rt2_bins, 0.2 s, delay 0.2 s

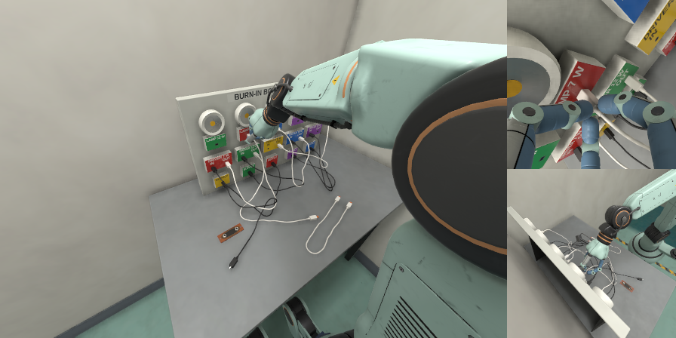R 550 -121 1054, 71 -1 -70, -70 0 -71, 11, tips 0 -7 140, 13 8 144, -15 8 144. Base. Head -31 39. Camera 75 165 1344, 66 -41 -63, -52 -85 0

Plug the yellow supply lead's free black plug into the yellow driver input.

0 127 128 129 128 128 128 215 128 122 131 130 129 129 126 129 129 128 128 128 128 128
